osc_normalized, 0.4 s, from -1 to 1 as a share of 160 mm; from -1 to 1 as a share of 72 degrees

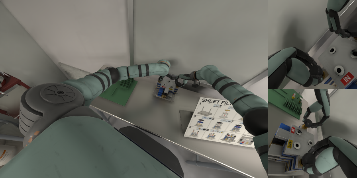R 592 -15 161, 0 -1 -100, 38 92 -1, 27, tips 12 21 104, 18 60 105, 3 60 105. L 572 117 162, 0 0 -100, -99 -13 0, 27, tips 13 -20 105, 18 -58 106, 4 -60 105. Base. Head 33 54. Camera 59 40 673, 50 32 -81, 54 -84 0

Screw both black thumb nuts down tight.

[0.003, 0.004, 0.000, -0.005, -0.003, -0.470, 0.73, 0.003, 0.020, -0.006, -0.003, -0.013, -0.002, 0.000, -0.006, 0.000, -0.010, 0.003, 0.001, 0.003, 0.001, -0.487, 0.74, 0.002, -0.044, -0.013, -0.003, 0.029, -0.007, 0.000, 0.008, -0.003, 0.000, 0.000, 0.000, 0.000, 0.000]
